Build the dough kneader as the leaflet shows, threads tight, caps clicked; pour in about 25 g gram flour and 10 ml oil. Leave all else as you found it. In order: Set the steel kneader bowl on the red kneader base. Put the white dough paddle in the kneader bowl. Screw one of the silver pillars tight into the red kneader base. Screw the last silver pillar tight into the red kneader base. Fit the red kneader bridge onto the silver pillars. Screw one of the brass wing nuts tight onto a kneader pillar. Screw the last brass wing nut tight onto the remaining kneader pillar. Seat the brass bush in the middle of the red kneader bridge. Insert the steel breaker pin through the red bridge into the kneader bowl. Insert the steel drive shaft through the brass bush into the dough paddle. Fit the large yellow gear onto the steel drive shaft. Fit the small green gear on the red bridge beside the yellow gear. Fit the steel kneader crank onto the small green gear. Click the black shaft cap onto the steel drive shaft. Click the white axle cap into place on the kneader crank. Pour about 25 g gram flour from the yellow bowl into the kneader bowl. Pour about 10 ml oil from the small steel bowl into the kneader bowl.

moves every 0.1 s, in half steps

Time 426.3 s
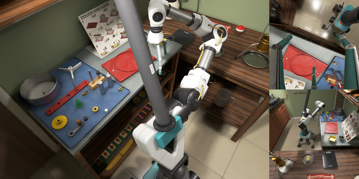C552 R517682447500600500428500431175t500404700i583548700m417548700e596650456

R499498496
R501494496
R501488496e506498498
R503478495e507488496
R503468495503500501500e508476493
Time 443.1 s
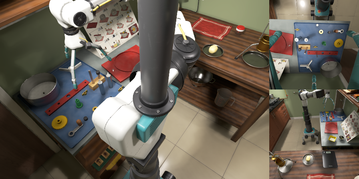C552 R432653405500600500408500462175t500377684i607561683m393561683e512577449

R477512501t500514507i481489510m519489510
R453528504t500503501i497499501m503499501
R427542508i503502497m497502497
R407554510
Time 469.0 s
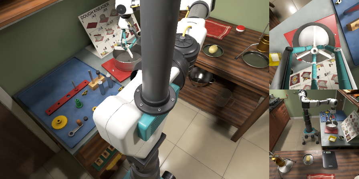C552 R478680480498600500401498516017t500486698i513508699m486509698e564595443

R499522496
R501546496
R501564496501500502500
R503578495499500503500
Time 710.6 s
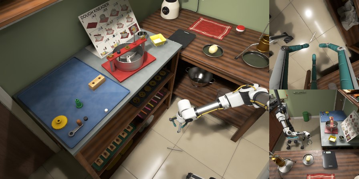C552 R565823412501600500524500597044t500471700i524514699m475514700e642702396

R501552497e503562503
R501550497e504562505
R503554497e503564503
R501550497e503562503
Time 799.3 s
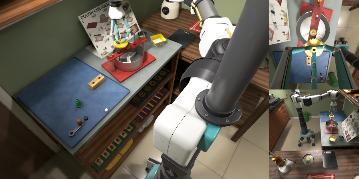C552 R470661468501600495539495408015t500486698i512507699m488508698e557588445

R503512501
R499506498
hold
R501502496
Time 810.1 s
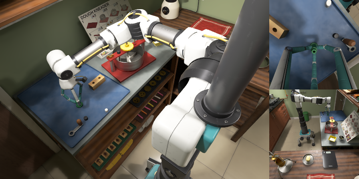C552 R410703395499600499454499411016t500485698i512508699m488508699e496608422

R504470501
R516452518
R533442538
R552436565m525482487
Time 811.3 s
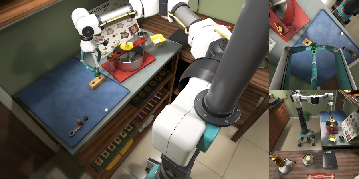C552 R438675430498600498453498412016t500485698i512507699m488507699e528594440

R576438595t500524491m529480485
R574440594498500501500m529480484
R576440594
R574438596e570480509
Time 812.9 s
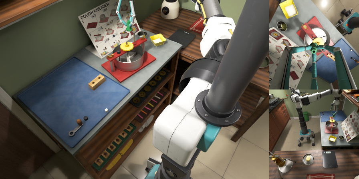C552 R482646488497600495453494412016t500485698i512507699m488507698e563585444

R504514501
R501508497502500499500
Ri471479485m528478485
hold
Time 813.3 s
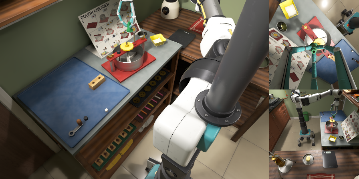C552 R482648489498600496453495412016t500484698i512507699m487506698e563586444

R501500496
hold
R501498496
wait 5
Ri473479485
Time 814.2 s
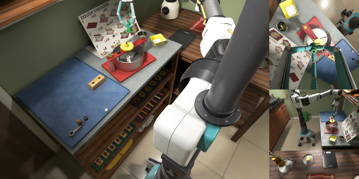C552 R482649489498600496453495412016t500484698i512507698m487506698e563586444

hold
hold
R511502494500506500500
R523506495502512499500
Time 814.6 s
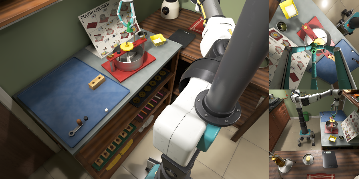C552 R482649489498600496453495412016t500484698i512506698m487506698e563586444

R534512496502518499500
R536512495504518499500
R526512496
R513508496502506499500
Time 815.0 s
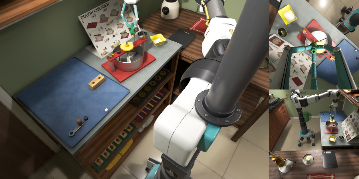C552 R488651489498600498445497417016t500484698i512506698m487506698e569587444

R505506496
R501504496
R501506496
R501506496
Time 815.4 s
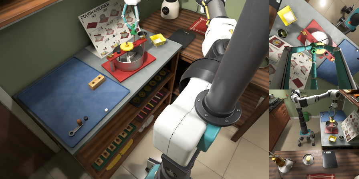C552 R488653489498600498444497417016t500484698i512506698m487506698e570588444

hold
R499502496
hold
hold
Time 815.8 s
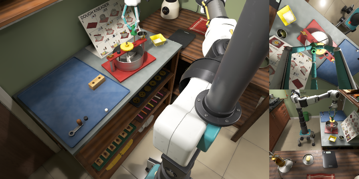C552 R488654489498600498444497417016t500484698i512506698m487506698e570588444

hold
R501510496
R501526496
R501546496i474479486
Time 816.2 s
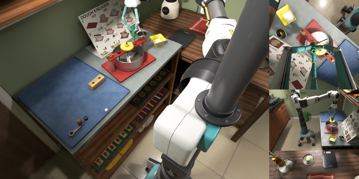C552 R488657489498600498444497417016t500484698i512506698m488506698e570589444

R501558497
R501562497
R501556497
R501544497
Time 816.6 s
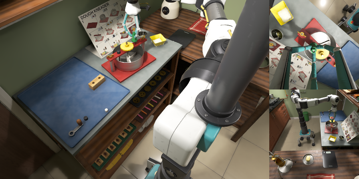C552 R488667489498600498444497417016t500484698i512506699m488506698e570593444

R501532496
R501518496e498502501
hold
hold
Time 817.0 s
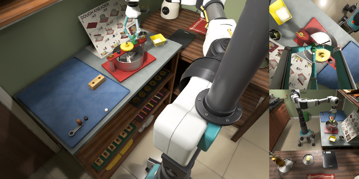C552 R488670489498600498444497417016t500484698i512506699m488506698e570593444

hold
hold
Rt499519493i480485490m521484489
Rt500507498i493495497m507494497
Rt500499500i501500500m499500500
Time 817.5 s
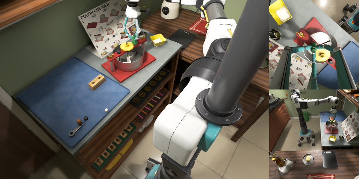C552 R488670489498600498444497417018t500483698i513506699m487506699e570593444

Rt500499500i501500500m499501500
Rt500499500i501500500m499501500
Rt500498500i502501500m499501500
Rt500494500i506504500m494503500
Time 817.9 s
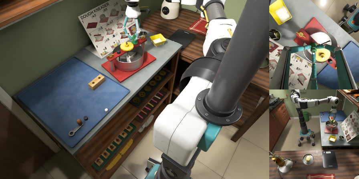C552 R488670489498600498444497417024t500480698i516508699m485508699e570593444

Rt500493500i507505500m493504500
Rt500496501
Rm498502501
R499494498
R499482498
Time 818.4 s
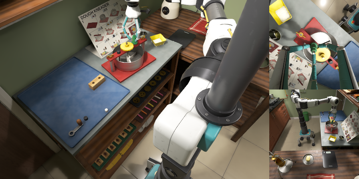C552 R488670489498600498444497417037t500474699i522512699m478512700e570593444

R501466497
R501444496
R503428497
R512426505500496500500
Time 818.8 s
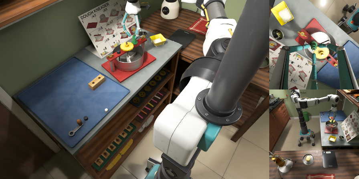C552 R488663489498600498444497417037t500474699i522512699m478512700e570591444

R524438517502490499500
R544480534501480497500
R556522545502472499500
R559564547501466497500
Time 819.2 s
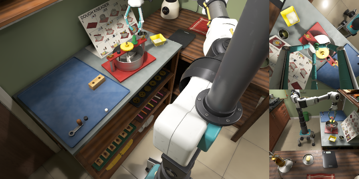C552 R494658494498600498452498412037t500474699i522512699m478512700e572590444

R552586540504464499500
R539580530504470499500e511522501
R527560519504478499500e504512501
R513532507e498506501
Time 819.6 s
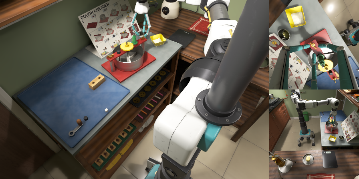C552 R502671500499600499468499405037t500474699i522512699m479512700e575594443

R506514500
hold
hold
hold
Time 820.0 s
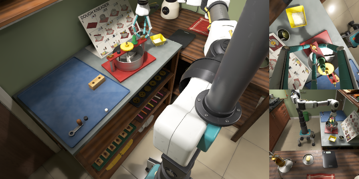C552 R502674501500600500470500405037t500474699i522512699m479512700e576595443

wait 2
Rt500505500i497498501m505497500
hold
Rt500505500i496498500m504498500
Rt500503499i495498498m505497498
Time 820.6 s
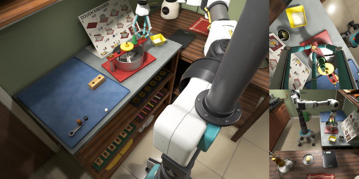C552 R502674501500600500470500405027t500480699i518510699m484509700e576595443

Rt500511497i485492495m515492495
Rt500502499i497498499m503498499
R494498495500498500500t500507499i492495498m507496498
R486500494500494500500t500495502i507504503m491505503
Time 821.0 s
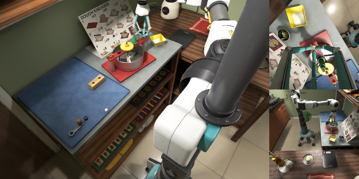C552 R502674501499600500471500404007t500488697i508505697m493504697e576595443

R483508493500492500500
R487520493
R495522497500512500500
R500516500500538500500
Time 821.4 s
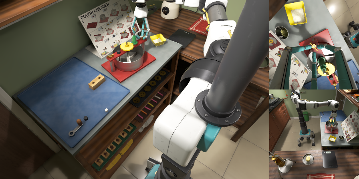C552 R500676500500600500472499404023t500482699i516509699m484509699e573595444

R501506502500560500500
R501500502500574500500
R501496502500580500500
R501496504500588500500e496498499
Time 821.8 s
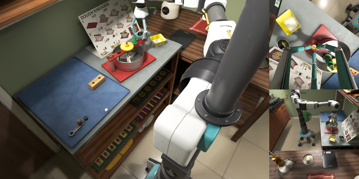C552 R500678501499600500434499425024t500482699i517509700m484509699e573596444

R503496503500586500500
R504496501500578500500
R507496496499562498500i493502499
R508496491499542498500t500498501i490502499
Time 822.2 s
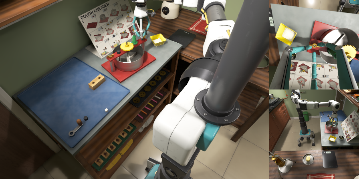C552 R500678503499600500411499455027t500483699i524507700m484509699e572596444

R507496489499524498500t500497501i488502498
Ri486502498
R504498486500484500500i484502497
R503498482500444500500t500495501i483503497
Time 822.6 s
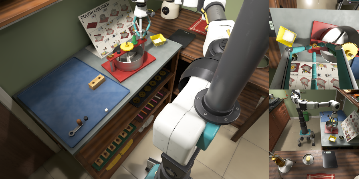C552 R500677503499600500409499459027t500484699i523508700m484509699e573596444

R503498482500426500500i481503497e498500501
R502498487499444498500i482503497
Rt500496501
R501498496500492500500i489502497
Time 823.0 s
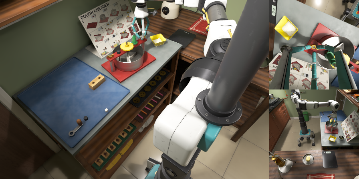C552 R500677501499600500425499434023t500481700i514510700m484509699e573596444

hold
Rt500497500
Ri491501497
R499496498t500498500
Ri492501497
hold
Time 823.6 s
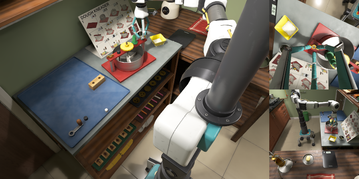C552 R500678501499600499426499433024t500481699i514510699m484509699e573596444

Rt500498501
hold
R501488496t500491501i498504498m494503500
R501474496t500485500i504507498m490506500
R501454496t500484500i506507499m492505500
R500432492t500490500i507505500
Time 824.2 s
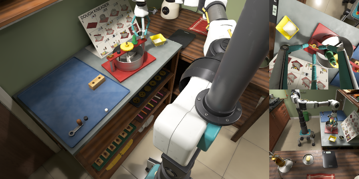C552 R500675501499600500425499434045t500467700i518516697m475514700e573595444

R489422478500504500500t500501500i506500502
R475420453500508500500t500506500i505498502
R458422427500512500500i503497501
R448424407499516498500t500503500e495474497
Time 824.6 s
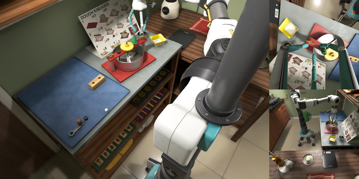C552 R497662496499600500423499436047t500469700i525515699m475515700e574592443

R440430395499518498500e487472500
R435438388499520498500
R432448383500520500500
R430464377498520501500
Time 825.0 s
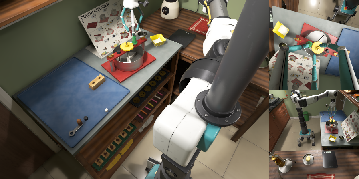C552 R486652479499600500416500445046t500470700i526515699m475515700e572587443

R429484375498520501500
R427502376498522501500e461494504
R428518378498520501500e455496504
R428528378498520501500e451496503
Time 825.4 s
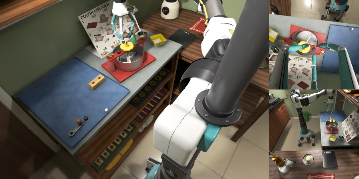C552 R474651459499600500410499456046t500470700i526515699m475515700e565586444

R431536379498520501500
R431540379500520500500
R431542381500520500500
R431540381500518500500e424508497
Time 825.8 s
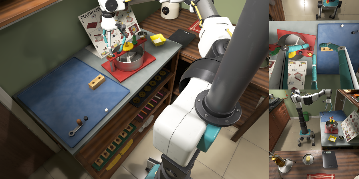C552 R464657441500600500406500465046t500470700i526515699m475515700e554586444

R431540381498518501500e420506494
R431540379498518501500
R431540379498520501500
R431540379501520502500
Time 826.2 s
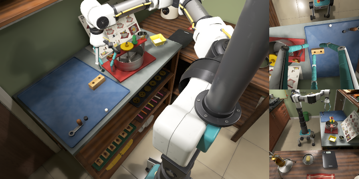C552 R451665420500600500403500476046t500470700i526515699m475515700e539587443

R429540382501520502500
R431540381501518502500e403518472
R431542381498518501500e401514466
R431540381498518501500
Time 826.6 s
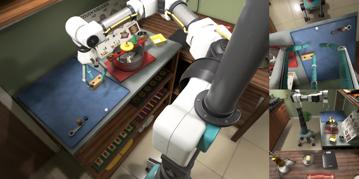C552 R439672400500600500401500487046t500470700i526515699m475515700e522590438

R431542381498520501500
R431540379501520502500
R431540381501520502500
R431540379501518502500
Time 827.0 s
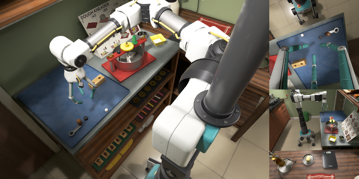C552 R427679381500600500400500499046t500470700i526515699m475515700e504594429

R431542381500518500500e408528428
R431542381498518501500e410528421
R435542386499518503500
R439544393501516502500
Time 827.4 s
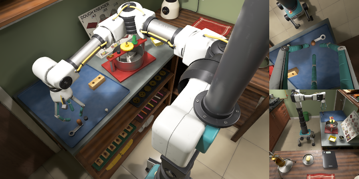C552 R415686361500600499400500510046t500470700i526515699m475515700e488599416

R453546416501514502500
R469546447
R486536475
R498522492
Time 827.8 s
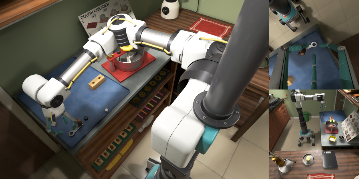C552 R409694351500600500401500516046t500470700i526515699m475515700e480605406

R501510497
hold
hold
hold
hold
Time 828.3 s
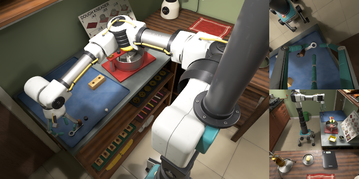C552 R409696351499600500401499516046t500470700i526515699m475515700e481606407

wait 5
R502508499
R502520499
R503536501
R500548500e498522494
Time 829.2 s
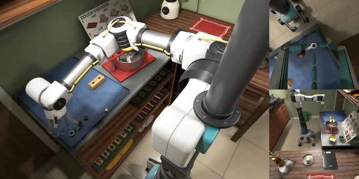C552 R409698351499600500401499516046t500470700i526515699m475515700e481607406

R500554500
R499552498
R501542497
R499530498
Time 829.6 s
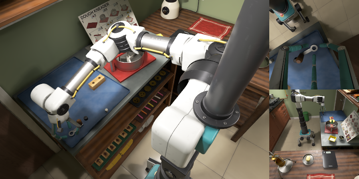C552 R409707351500600500401500516046t500470700i526515699m475515700e480611405

R501518497
hold
hold
hold
hold
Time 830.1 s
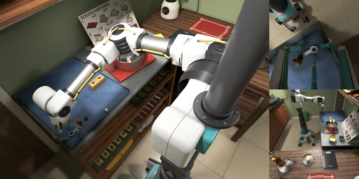C552 R409710351499600500401499516046t500470700i526515699m475515700e481613405

Rt500506500i495497500m505497500
Rt500512500i491495500m510494500
Rt500513500i490494500m510494500
Rt500506498i493496498m507496498
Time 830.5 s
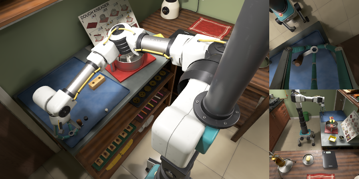C552 R409710351499600500401499516025t500482700i517510699m484510700e481613405

Rt500515495i481489493m519489493
Rt500524490i471483487m529483486
Rt500526490i469482486m532481485
Ri469482485m532481484
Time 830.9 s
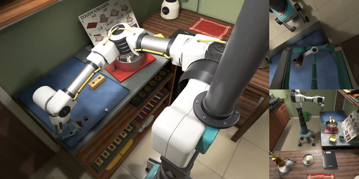C552 R409710351499600500401499516021t500485698i515509698m485509699e481613405

R501490497i468481485
R502476499
R507454510
R518436530
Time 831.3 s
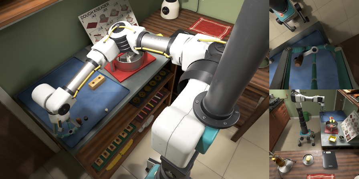C552 R409707352499600500401499515021t500485698i515509698m485509699e481611406

R532422555
R543414577e553444569
R552412593500502500500e566440576
R554412598
